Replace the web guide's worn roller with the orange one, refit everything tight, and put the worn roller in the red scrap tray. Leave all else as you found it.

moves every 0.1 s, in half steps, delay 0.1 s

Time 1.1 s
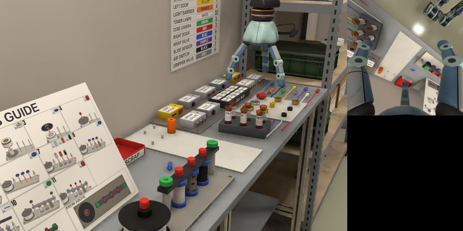C521 R558575523501600501457501410142t500418647i571541647m429541647e601506449

hold
B505499497
B517495491
B532491484
B544487477
B550485474
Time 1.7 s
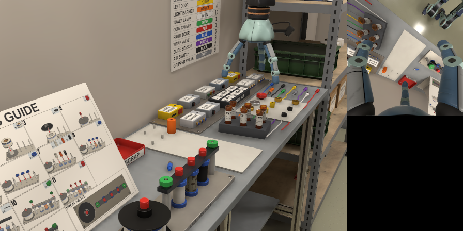C521 R554575532500600501454501411142t500418647i571541647m429541647e596506454

B548486475
B539488480
B524493487
B509497495
hold
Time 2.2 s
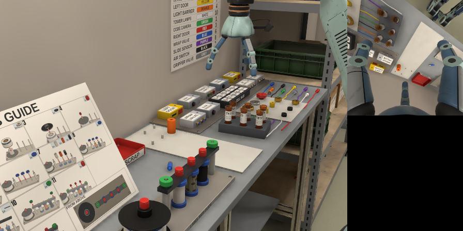C521 R546576552501600500447501415142t500418647i571541647m429541647e582506473

hold
hold
hold
hold
hold
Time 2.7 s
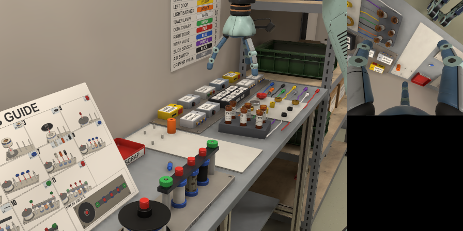C521 R547575551501600501448501415142t500418647i571541647m429541647e582506472

R493502486500502500500t500507500i494497500m506497500
R487506470499506502500t500512500i490494500m510494500
R481508454499510502500t500511500i490494500m510494500
R477508446500510500500t500509499i491495499m509495499
R474510442498510499500t500506500i491495500m509495500
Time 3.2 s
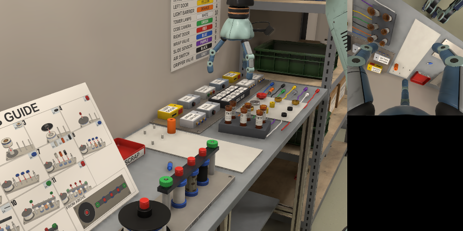C521 R543577542500600501443501418120t500431647i559534647m441534647e583503466

R472510441498512499500t500505500i490495500m510495500
R474510442500512500500t500505500i490494500m510494500
R474512442500510500500t500507500i490494500m510494500
R474512442498510499500t500508500i490494500m510494500
R473512443498512499500t500508500i490494500m510494500
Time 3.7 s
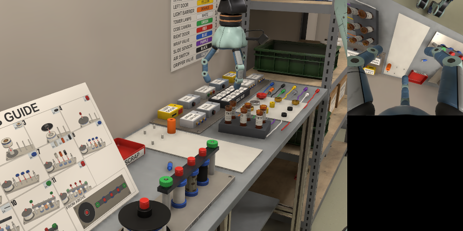C521 R536580526501600500434501425091t500441647i544526647m456526647e584500457

R474512442499512502500t500508500i490494500m510494500
R474514442499510502500t500508500i490494500m510494500
R474514442498510499500t500509500i489494500m511494500
R473516443498512499500t500511500i489494500m511494500
R473516443500512500500t500512500i489494500m511494500
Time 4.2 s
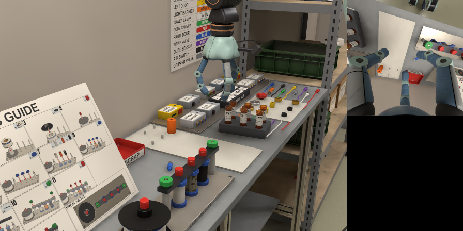C521 R530584511501600500427501431062t500453647i531518647m470518647e586498451

R476516442500510500500t500512500i495497500m505497500
R475518444498510501500t500512500i496497500m504497500
R475520444498512501500t500512500
R475522444498512499500t500508497i487492495m513492495
R475524444500512500500t500504500i499500500m501500500
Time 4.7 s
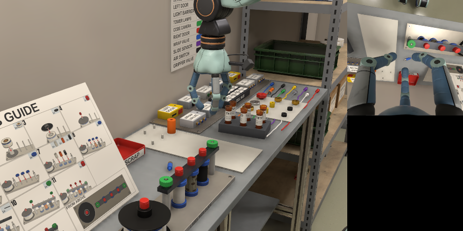C521 R522589494500600500419501441032t500474646i520511646m480511646e588497447

R475528446500512500500t500510497i488494495m512494495
R476530448498510501500t500519492i481489488m519489488
R479536453498510501500t500499501i505503502m495503502
R482542458500510500500m488507505
R487540472500510500500
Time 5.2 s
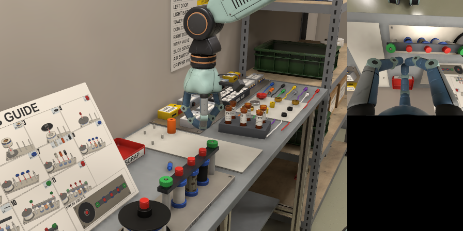C521 R516599481500600501414501449021t500480645i515509645m485509645e586498447

R493534486499508502500i506504502
R497518495
R501506498
hold
hold
R510496503500498500500
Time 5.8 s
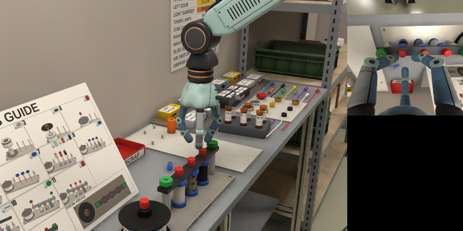C521 R515603479500600500412500452033t500476647i521512647m479512646e584498448

R518494503500496500500
R514496502500496500500
hold
hold
hold
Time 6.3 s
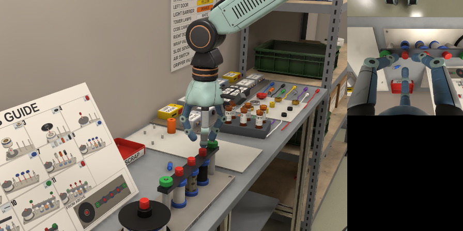C521 R518603479500600500413500450033t500476647i521512647m479512646e586498447

R500510500
R500520500
R500526500
R500528500
R500526500
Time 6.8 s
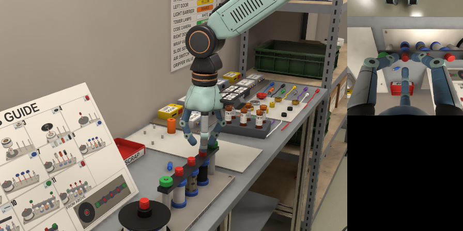C521 R518606479500600500413500450033t500476647i521512647m479512646e584498448

R500518500
R500510500
hold
hold
Rt500505500i495497500m504498500
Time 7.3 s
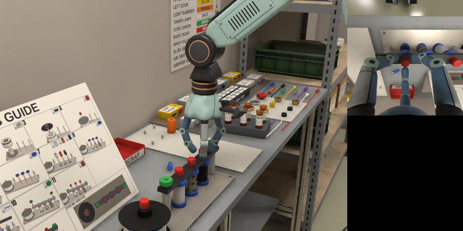C521 R518611479500600500413500450033t500476647i521512647m479512646e582499449

hold
Rt500505500m504497500
Rt500505500i495497500m504497500
Rt500505500i495497500m504497500
Rt500505500i495497500m504498500
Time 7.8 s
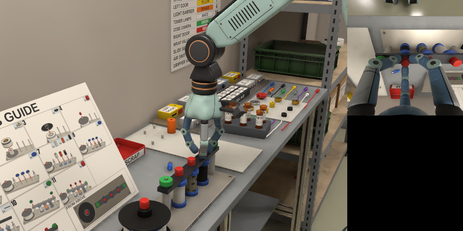C521 R518611479500600500413500450018t500484647i514509647m484509647e582499449

Rt500505500i495497500m504498500
Rt500500499i499499499m505498500
Rt500508496i489493494m510495495
Rt500516491i479488486m519489487
R502498501t500517491i478487486m519489487
R502488501t500516492i480488487m517490489
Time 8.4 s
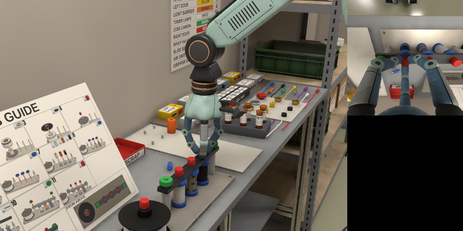C521 R518611479500600500413500450012t500486646i512508647m488507646e582499449

R500476500t500516492i479487486m518489488
R500468500t500515493i481488487m517490489
R500468500
R500480500t500515492
hold
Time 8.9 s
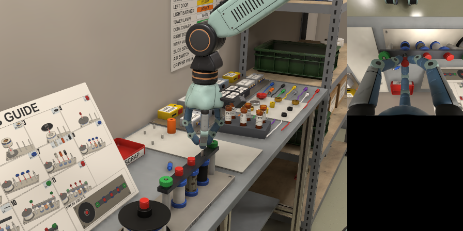C521 R518604479500600500413500450012t500486647i512508647m488507646e586498447

hold
hold
R508492508t500514493i482488489m516491490
R517484523t500513493i483488489
R533486546m515492490
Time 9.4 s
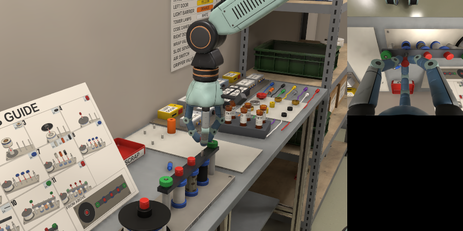C521 R519603480500600500413500450012t500486646i512508647m488507646e586498447

R548494568i484489490m515492491
R558502585t500513494
R566508594t500514493i482488488m516491490
R569516599t500516492i480487487m518490489
R569524599t500517491i478486485m520489487
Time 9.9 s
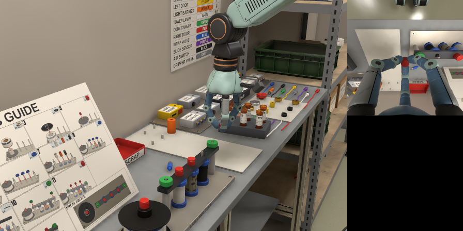C521 R536603504499600499413499450012t500486646i512507647m488507646e587498450

R568538596
R564552589
R555572576i479486485m519489487
R541584558
R524582533
